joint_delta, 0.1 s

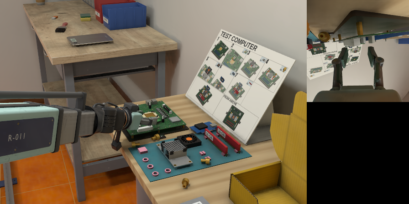R joints -46 68 66 66 -90 -11 -80, 607 510 53, 77 52 -37, -52 85 10, 49. Torso joints 695. Base. Camera 205 -542 628, 34 84 -42, 93 -38 -1

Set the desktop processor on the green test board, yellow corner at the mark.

R500499501501494500506500
